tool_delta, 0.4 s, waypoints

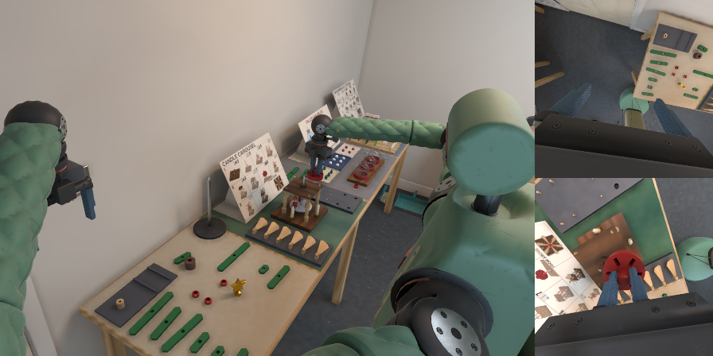R 256 786 1435, 0 100 0, 70 0 -72, 20. L -366 476 585, 0 100 0, 51 0 86, 110. Base. Camera 1051, 3 50 86, 100 -6 0

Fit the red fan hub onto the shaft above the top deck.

R500450507500500500480 L501500500
